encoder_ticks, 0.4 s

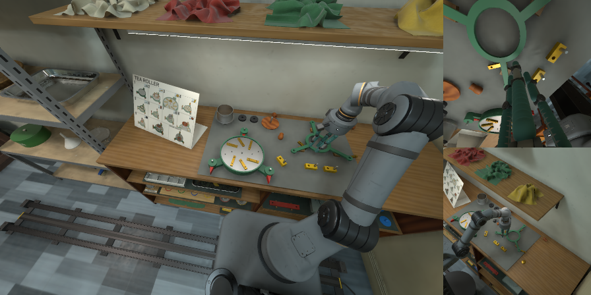R joints 59 -47 32 86 -18 74 -13, 535 -203 81, -1 4 -100, -35 -94 -4, 31. Torso joints 691. Base. Camera 12 182 676, 58 11 -81, 18 -98 0
2715,1515,2408,3031,1843,2890,1899,31,691,0,0,2048

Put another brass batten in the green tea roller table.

2710,1658,2500,2873,1799,2967,1690,31,691,0,0,2048
